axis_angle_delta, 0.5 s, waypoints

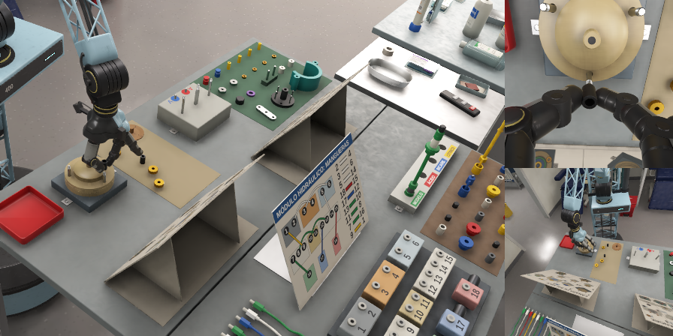R 562 -185 131, 0 -1 -100, 26 97 -1, 10, tips 0 -17 175, 30 96 175, 0 15 177, -30 102 174. Base. Camera 1144 -1217 1239, -13 73 -67, 93 33 18

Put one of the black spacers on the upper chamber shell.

position: 0.0 0.0 -4.1; gripper: 0.0; thumb: 0.0 1.6 -0.7; index: 0.0 0.0 0.0; middle: 0.0 -2.4 -1.1; ring: 0.0 0.7 -0.5
base: 0.0 0.0 0.0
